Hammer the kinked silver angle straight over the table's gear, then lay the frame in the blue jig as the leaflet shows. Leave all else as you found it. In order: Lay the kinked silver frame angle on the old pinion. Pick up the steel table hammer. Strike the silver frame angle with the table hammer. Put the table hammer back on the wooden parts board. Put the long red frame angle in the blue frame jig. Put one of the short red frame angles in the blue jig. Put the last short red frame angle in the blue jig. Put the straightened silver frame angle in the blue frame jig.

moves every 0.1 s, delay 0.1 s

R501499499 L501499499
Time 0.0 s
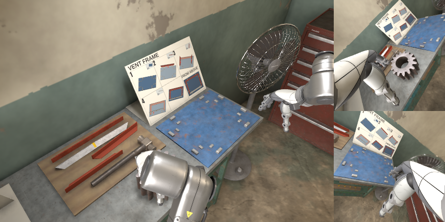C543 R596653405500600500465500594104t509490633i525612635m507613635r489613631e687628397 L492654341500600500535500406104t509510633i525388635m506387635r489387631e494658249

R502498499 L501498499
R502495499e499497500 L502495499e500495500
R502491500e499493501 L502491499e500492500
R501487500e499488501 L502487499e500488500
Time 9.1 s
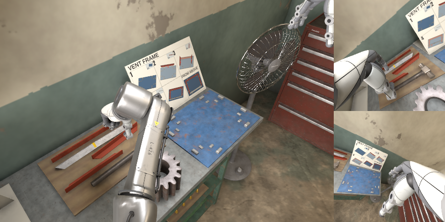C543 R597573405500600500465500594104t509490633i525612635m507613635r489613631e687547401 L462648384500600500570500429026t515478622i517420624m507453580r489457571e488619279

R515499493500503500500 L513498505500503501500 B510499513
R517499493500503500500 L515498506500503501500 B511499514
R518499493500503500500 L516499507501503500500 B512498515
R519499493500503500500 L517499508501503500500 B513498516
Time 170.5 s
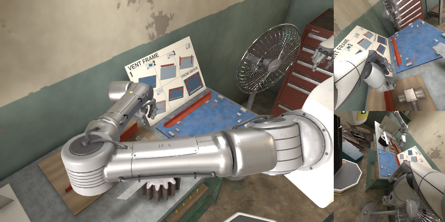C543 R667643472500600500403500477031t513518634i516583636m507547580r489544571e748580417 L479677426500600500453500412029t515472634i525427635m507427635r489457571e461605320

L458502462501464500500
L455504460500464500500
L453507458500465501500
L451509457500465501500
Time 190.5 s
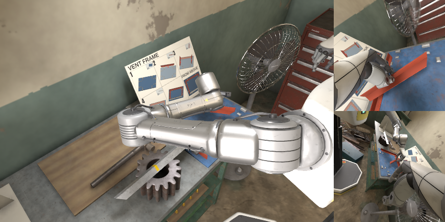C543 R667643472500600500403500477031t513518634i516583636m507547580r489544571e748580416 L555688465501600503470503405000t517457634i526443635m507443635r489454560e482633383

L561502533503529498500t501480492e536485551
L555505530503526499500t501480491
L545509525502521499500t501480491
L529510516502514499500t501480492
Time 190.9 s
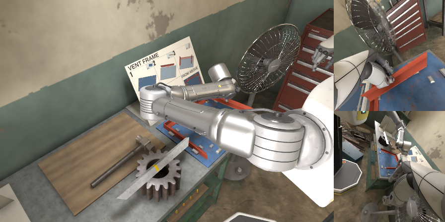C543 R667643472500600500403500477031t513518634i516583636m507547580r489544571e748580416 L577691478503600504438505422000t517457634i526443635m507443635r489454560e493628399

L511504506t501480492
L500499500501501499500t501480492
Lt501480492
Lt501480492
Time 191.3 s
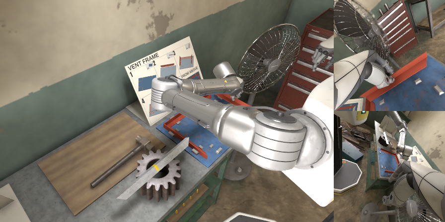C543 R667643472500600500403500477031t513518634i516583636m507547580r489544571e748580416 L585694482504600505429507430000t517457634i526443635m507443635r489454560e499626405

L499500500t501480492
L498501500500501499500t500480491
L498504499t500480491
L498507498500501500500t500480492
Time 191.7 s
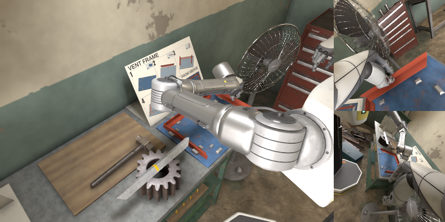C543 R667643472500600500403500477031t513518634i516583636m507547580r489544571e748580416 L585694483505600505428507431000t517457634i526443635m507443635r489454560e499626405

L500510498t500480492
L500511499t500480492m499509495
L500511499t500480492
L500510500t500480492
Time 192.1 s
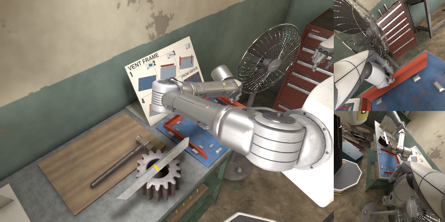C543 R667643472500600500403500477031t513518634i516583636m507547580r489544571e748580416 L584699483505600505428507431000t517457634i526443635m507443635r489454560e501630404

L499507501t500480491
L496502503t500480491
L495500504t500480492
Lt500480492
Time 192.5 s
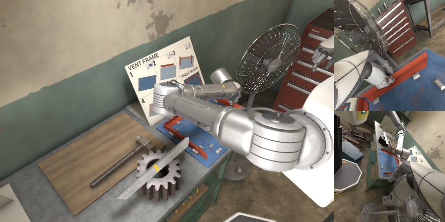C543 R667643472500600500403500477031t513518634i516583636m507547580r489544571e748580416 L584702483505600505428507431000t517457633i526443635m507443635r489454560e501631405

Lt500480492i497509496
Lt500480492
Lt500480492
L499500499t500490496i499504498m499505498
Lt500499500i501500500m500500501
Lt500501500i501500500m500499500
Li500499500
L499498498t500500499m500499499
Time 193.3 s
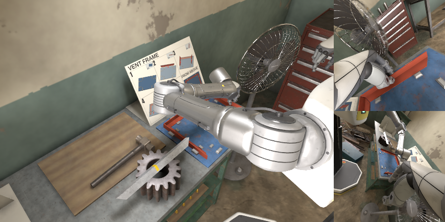C543 R667643472500600500403500477031t513518634i516583636m507547580r489544571e748580417 L583702484505600505428507431001t517459634i526442635m507442635r489454560e501630405

L499493497t500501500i500499500m500499500
L499487498t499505500i500495500m500495500
L499481498t499509501i500489500m500488500r500502505
L500478498t498511500i500487500m500487500r500501506
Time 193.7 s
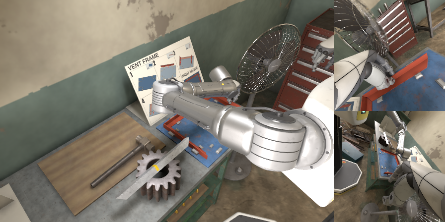C543 R667643472500600500403500477031t513518634i516583636m507547580r489544571e748580416 L583699484505600505428507431008t516462634i526438635m507438635r489454560e500629405

L501477498t499509500r500501506
L500482499t499505500r500501506
L499490499
Lm499499500r500501503
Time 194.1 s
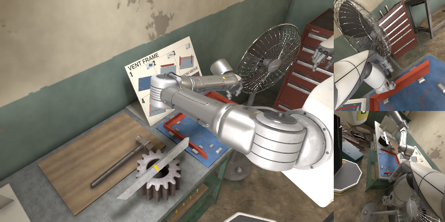C543 R667643472500600500403500477031t513518634i516583636m507547580r489544571e748580416 L583691484505600505428507431029t515472634i526427635m507427635r489456569e499624405

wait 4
L500499498
hold
hold
hold
L494488492499503501500t499504500i500495500m500496500e495483501
L488477487499505502500t499506500i500493500m500494500e489470499
